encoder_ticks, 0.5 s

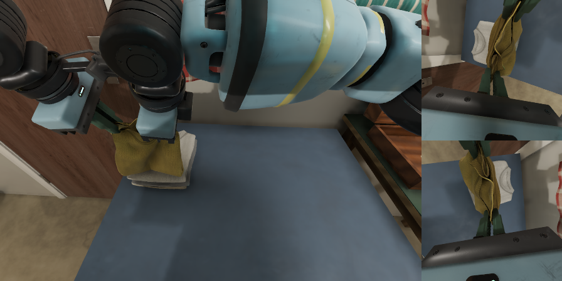R joints 136 2 -84 96 83 -88 3, 479 103 998, 37 14 -92, 93 0 37, 7. L joints 125 56 -70 124 87 -91 -24, 485 216 1001, 37 -15 -92, -93 0 -38, 8. Torso joints 339. Base. Head 3 46. Camera 217 4 1241, 70 4 -72, 5 -100 0
3597,2072,1088,3135,2987,1050,2080,7,3470,2684,1249,3459,3038,1008,1778,8,339,0,0,2048,2082,2568

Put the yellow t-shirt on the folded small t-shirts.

3565,2077,1046,3119,2926,1096,2058,4,3422,2677,1222,3439,2953,1059,1760,4,342,0,0,2048,2082,2568
